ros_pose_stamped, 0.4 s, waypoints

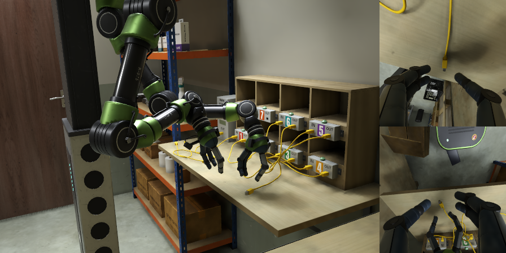R 284 -214 988, 26 0 -96, 0 100 0, 46, tips 0 -31 145, 12 31 147, -12 32 146. L 424 -223 931, -27 -5 -96, 25 -97 -2, 46, tips 0 32 145, 12 -31 147, -12 -31 146. Base. Camera -247 -1193 1402, 40 89 -23, 91 -42 -5
right_pose: {position: {x: 0.2839, y: -0.2140, z: 0.9878}, orientation: {x: 0.001, y: 0.991, z: 0.000, w: 0.133}}
right_gripper: {position: 0.0455}
right_thumb: {thumb_x: 0.0000, thumb_y: -0.0315, thumb_z: 0.1450}
right_index: {index_x: 0.0115, index_y: 0.0307, index_z: 0.1468}
right_middle: {middle_x: -0.0115, middle_y: 0.0316, middle_z: 0.1463}
left_pose: {position: {x: 0.4244, y: -0.2229, z: 0.9308}, orientation: {x: 0.982, y: 0.128, z: -0.140, w: 0.008}}
left_gripper: {position: 0.0456}
left_thumb: {thumb_x: 0.0000, thumb_y: 0.0315, thumb_z: 0.1454}
left_index: {index_x: 0.0115, index_y: -0.0313, index_z: 0.1465}
left_middle: {middle_x: -0.0115, middle_y: -0.0312, middle_z: 0.1463}
base: {forward: 0.0000, left: 0.0000, turn_left: 0.000}

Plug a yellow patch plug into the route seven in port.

right_pose: {position: {x: 0.2845, y: -0.2141, z: 0.9876}, orientation: {x: 0.001, y: 0.991, z: 0.000, w: 0.133}}
right_gripper: {position: 0.0459}
right_thumb: {thumb_x: 0.0000, thumb_y: -0.0318, thumb_z: 0.1449}
right_index: {index_x: 0.0115, index_y: 0.0313, index_z: 0.1467}
right_middle: {middle_x: -0.0115, middle_y: 0.0318, middle_z: 0.1463}
left_pose: {position: {x: 0.4234, y: -0.2272, z: 0.9169}, orientation: {x: 0.978, y: 0.156, z: -0.139, w: 0.017}}
left_gripper: {position: 0.0457}
left_thumb: {thumb_x: 0.0000, thumb_y: 0.0314, thumb_z: 0.1452}
left_index: {index_x: 0.0115, index_y: -0.0321, index_z: 0.1466}
left_middle: {middle_x: -0.0115, middle_y: -0.0318, middle_z: 0.1463}
